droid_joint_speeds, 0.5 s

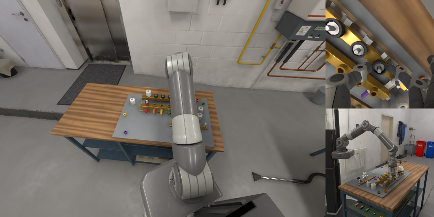R joints 14 54 -17 76 0 63 25, 664 -278 101, 0 0 -100, 22 -98 0, 31, tips 0 -29 176, 30 110 167, 0 25 177, -30 112 167. Torso joints 837. Base. Head -22 51. Camera 11 127 861, 59 -24 -77, -38 -92 0

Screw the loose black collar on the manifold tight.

[0.20, -0.04, 0.33, 0.00, -0.31, -0.04, -1.12, 0.75, 0.000, -0.011, 0.001, 0.000, 0.002, -0.002, 0.000, 0.013, -0.001, 0.000, 0.001, -0.002, 0.000, 0.000, 0.000, 0.000, 0.00, 0.00]
